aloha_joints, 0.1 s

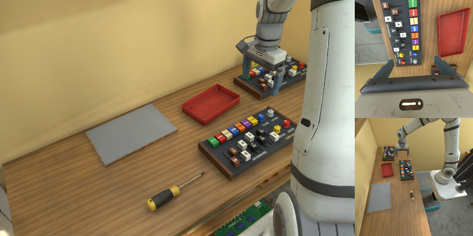R joints 38 23 107 0 50 -127, 457 -306 1062, 0 0 -100, 100 -1 0, 110. Torso joints 567. Base. Camera 3 267 1541, 65 -38 -66, -55 -83 -6
[0.657, 0.399, 1.859, 0.003, 0.881, -2.225, 1.00, 0.567, 0.000, 0.000, 0.000]

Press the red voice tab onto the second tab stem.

done
